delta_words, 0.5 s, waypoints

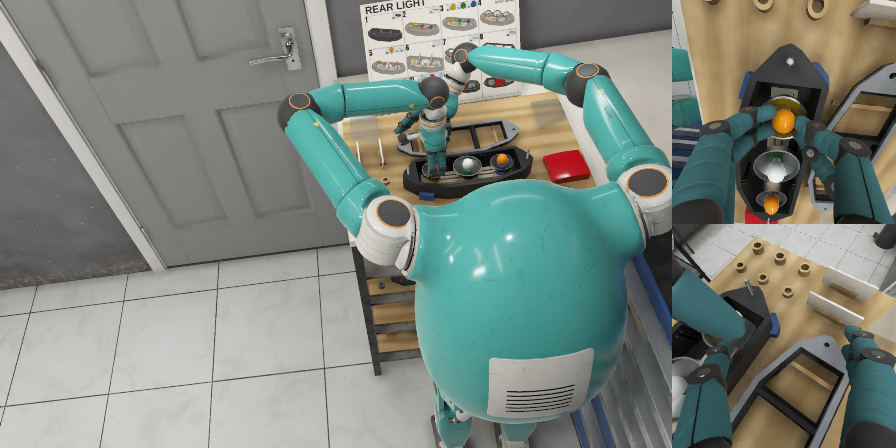R 75 1144 1117, -51 75 -42, -64 0 77, 124, tips 0 -67 149, 12 74 147, -12 74 147. L 98 1146 1037, 0 100 0, -14 0 99, 19, tips 0 19 144, 12 -16 145, -12 -17 145. Base. Camera 2099, -10 79 61, 99 12 0

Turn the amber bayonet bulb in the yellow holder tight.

R right 1 up 1 away 5 tipaway 0 open 2t500496498i500500500m500500500 L left 1 down 5 near 1 ccw 37 tipleft 1 open 1t500499500i500497501m500501500 B500500500
